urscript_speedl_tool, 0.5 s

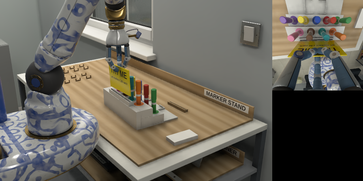R -70 403 1254, 4 100 -8, 0 -8 -100, 0, tips 0 -7 146, 6 3 146, -10 5 146. Base. Camera 612, -1 37 93, 100 2 0

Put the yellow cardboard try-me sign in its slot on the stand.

speedl(in_tool([0.002, -0.001, 0.023, -0.06, -0.03, 0.00]), a=5)
rq_move(252)
set_thumb([0.000, 0.000, 0.000])
set_index([0.000, 0.000, 0.000])
set_middle([0.000, 0.000, 0.000])
set_base([0.000, 0.000, 0.000])
